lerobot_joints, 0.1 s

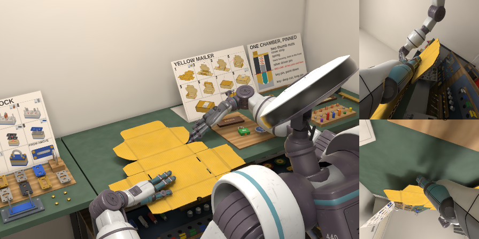R joints 88 31 -38 62 121 -75 122, 937 -124 1023, 24 90 37, -16 42 -90, 34, tips 73 128 92, 37 175 123, 6 190 126. L joints 44 24 3 107 83 -73 -75, 714 193 829, 49 -40 -77, -8 86 -50, 31, tips 72 -128 92, 38 -178 119, 6 -183 134. Torso joints 379. Base. Camera -561 690 1849, 80 -40 -45, -47 -88 -5
{"right_j1.pos": 88.3, "right_j2.pos": 31.2, "right_j3.pos": -37.7, "right_j4.pos": 62.5, "right_j5.pos": 120.6, "right_j6.pos": -75.0, "right_j7.pos": 121.9, "right_grip.pos": 28, "right_thumb_x.pos": 72.8, "right_thumb_y.pos": 127.9, "right_thumb_z.pos": 92.0, "right_index_x.pos": 36.9, "right_index_y.pos": 174.8, "right_index_z.pos": 123.0, "right_middle_x.pos": 5.8, "right_middle_y.pos": 189.6, "right_middle_z.pos": 125.9, "left_j1.pos": 44.2, "left_j2.pos": 23.9, "left_j3.pos": 2.8, "left_j4.pos": 107.0, "left_j5.pos": 82.7, "left_j6.pos": -73.4, "left_j7.pos": -74.5, "left_grip.pos": 26, "left_thumb_x.pos": 72.2, "left_thumb_y.pos": -128.3, "left_thumb_z.pos": 91.7, "left_index_x.pos": 37.7, "left_index_y.pos": -177.5, "left_index_z.pos": 119.1, "left_middle_x.pos": 6.0, "left_middle_y.pos": -182.8, "left_middle_z.pos": 134.0, "t1.pos": 378.9, "forward.pos": 0.0, "left.pos": 0.0, "turn_left.pos": 0.0}

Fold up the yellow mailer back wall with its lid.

{"right_j1.pos": 88.4, "right_j2.pos": 29.7, "right_j3.pos": -39.7, "right_j4.pos": 64.5, "right_j5.pos": 120.0, "right_j6.pos": -71.5, "right_j7.pos": 123.7, "right_grip.pos": 28, "right_thumb_x.pos": 72.2, "right_thumb_y.pos": 128.2, "right_thumb_z.pos": 91.9, "right_index_x.pos": 37.9, "right_index_y.pos": 177.8, "right_index_z.pos": 119.0, "right_middle_x.pos": 5.3, "right_middle_y.pos": 189.1, "right_middle_z.pos": 126.4, "left_j1.pos": 44.2, "left_j2.pos": 24.0, "left_j3.pos": 2.6, "left_j4.pos": 106.8, "left_j5.pos": 82.6, "left_j6.pos": -73.6, "left_j7.pos": -74.0, "left_grip.pos": 29, "left_thumb_x.pos": 72.2, "left_thumb_y.pos": -127.3, "left_thumb_z.pos": 92.6, "left_index_x.pos": 37.7, "left_index_y.pos": -177.5, "left_index_z.pos": 119.1, "left_middle_x.pos": 6.0, "left_middle_y.pos": -189.4, "left_middle_z.pos": 125.3, "t1.pos": 380.0, "forward.pos": -0.1, "left.pos": 0.0, "turn_left.pos": 0.0}
